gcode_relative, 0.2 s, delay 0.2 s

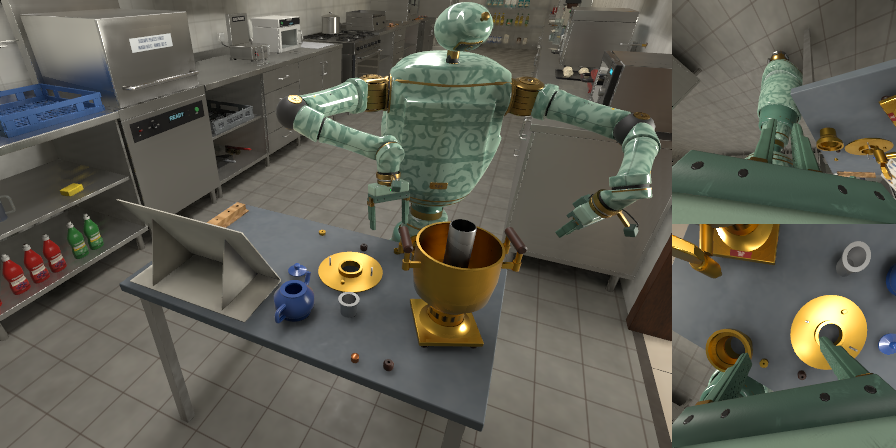R 377 -176 178, 19 8 -98, 42 -91 1, 94. L 433 299 206, -43 -27 -86, 54 -84 -1, 21. Base. Camera 1390 -265 788, -85 -6 -52, -7 100 0

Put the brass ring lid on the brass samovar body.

T1 G91 G1 X11.5 Y-37.3 Z-31.6 A-2.1 B3.1 C5.4 S94.5
